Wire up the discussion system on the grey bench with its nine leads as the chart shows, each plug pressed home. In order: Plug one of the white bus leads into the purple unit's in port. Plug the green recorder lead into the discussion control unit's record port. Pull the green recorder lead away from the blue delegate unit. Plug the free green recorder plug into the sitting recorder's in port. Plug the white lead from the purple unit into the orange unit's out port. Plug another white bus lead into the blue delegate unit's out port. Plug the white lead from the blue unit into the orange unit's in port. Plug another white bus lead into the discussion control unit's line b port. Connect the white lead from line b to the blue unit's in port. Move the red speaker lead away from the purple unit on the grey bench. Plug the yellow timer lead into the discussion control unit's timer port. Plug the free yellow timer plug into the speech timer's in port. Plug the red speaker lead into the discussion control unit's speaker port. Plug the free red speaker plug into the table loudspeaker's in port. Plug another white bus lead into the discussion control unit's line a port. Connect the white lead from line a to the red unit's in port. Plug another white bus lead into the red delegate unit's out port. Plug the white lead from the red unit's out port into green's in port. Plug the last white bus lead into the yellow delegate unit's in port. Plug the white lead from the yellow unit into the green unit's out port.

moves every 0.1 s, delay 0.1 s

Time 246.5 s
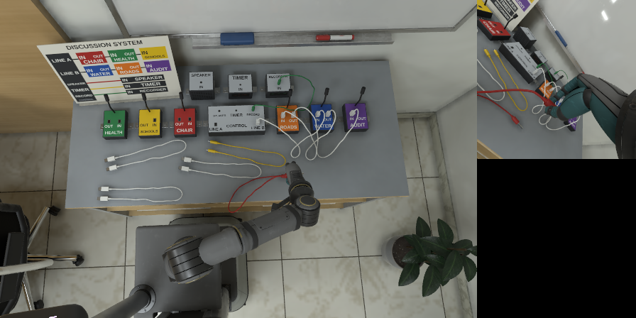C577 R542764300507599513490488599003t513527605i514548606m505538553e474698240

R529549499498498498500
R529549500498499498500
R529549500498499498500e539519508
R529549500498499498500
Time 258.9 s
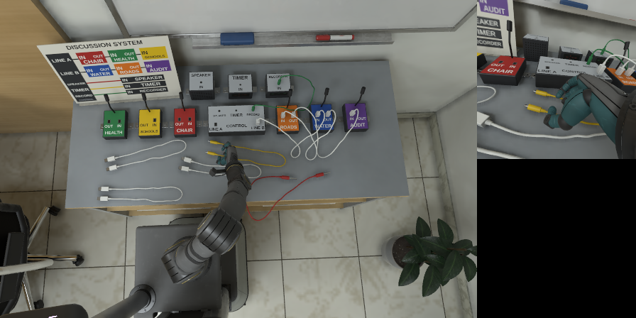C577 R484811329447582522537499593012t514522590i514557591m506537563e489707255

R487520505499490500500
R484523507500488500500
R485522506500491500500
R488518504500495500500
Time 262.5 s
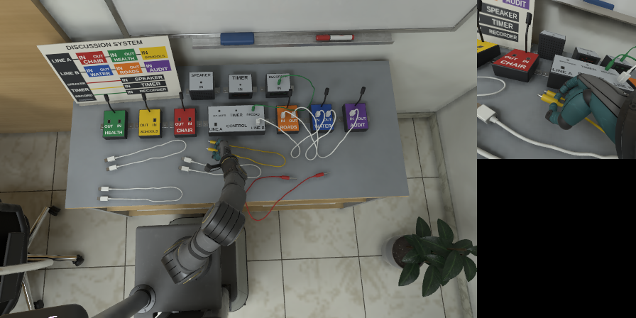C577 R479813334453588512522498598002t515529590i516547591m506538552e490709260

R514471529497498469500
R515474530496498469500t501508496i502493496m500500501
R516476532495499469500t501509496i502491495e484498508
R517479533494499469500t501511495i502490494e489503514
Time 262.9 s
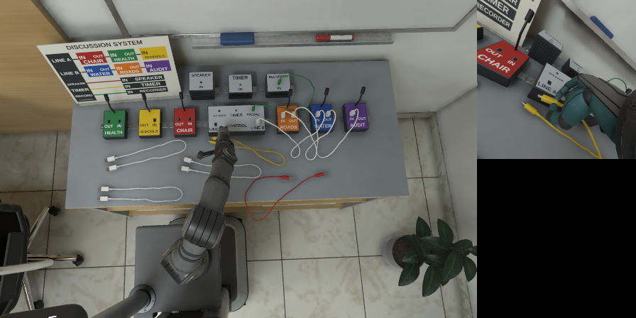C577 R485804343488599509517493598002t515528590i516547591m506538552e480704258

R517481534492499470500t501513494i501488493
R518484535490499470500t502514493i502487492
R518487536489499470500t502515492i503486491
R519492537487498471500t502515491
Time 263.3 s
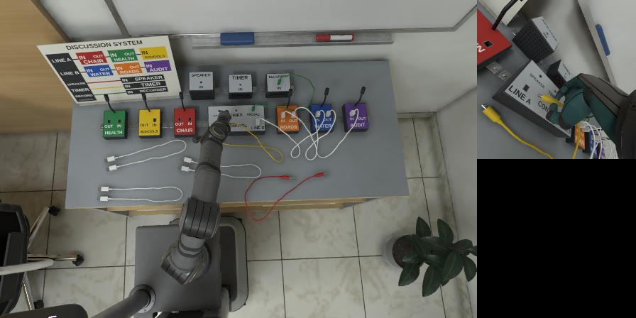C577 R492797354524597500513496599001t515529590i516547591m506538553e478706264

R520497537486498471500
R520503536486497473500
R516510529488497477500
R512516521491498483500
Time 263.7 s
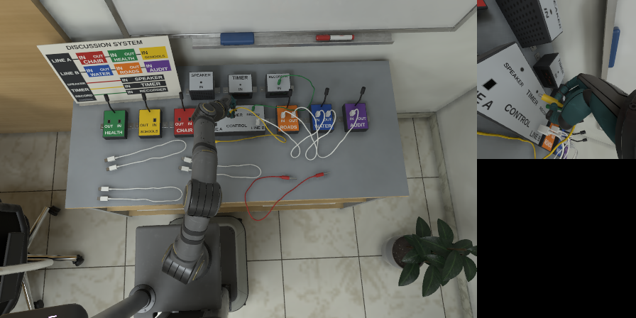C577 R499795367555582487512508599001t515529590i516547591m506538553e478716278

R507516512495499490500
R504513506498499495500t502513493i503487492
R502507502t501512494i502489493
Rt501507497i502493496m500500499
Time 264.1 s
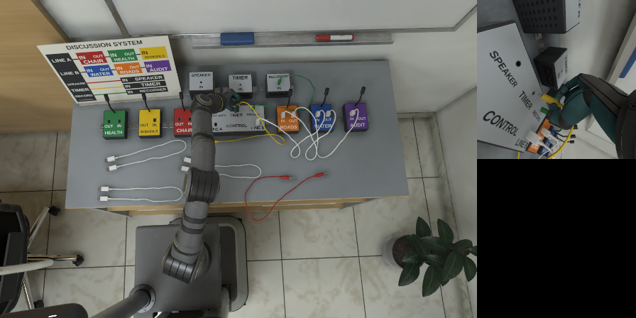C577 R503799372567571481512514598001t515529590i516547591m506538553e476724286

Rt501506497i501494496
R500501500
hold
hold
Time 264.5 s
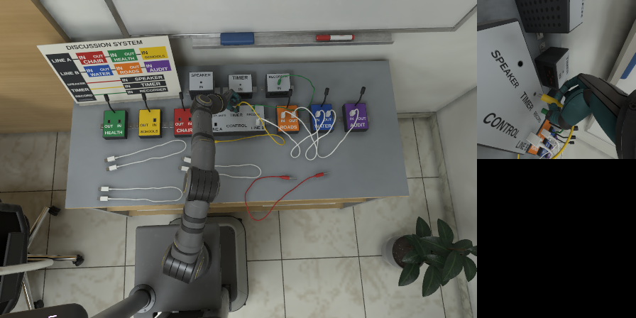C577 R503800373568571482511514598002t515528590i516547591m506538552e476725286

hold
hold
hold
R500501500498499497500
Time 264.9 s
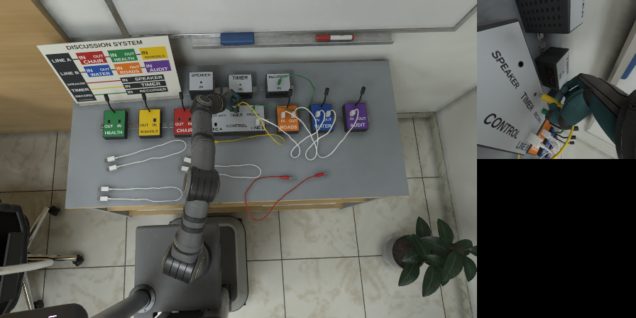C577 R503800373568571482511514598002t515528590i516547591m506538552e476725286

R499502499496498495500
R499503500496498495500
R500503500
R502503501
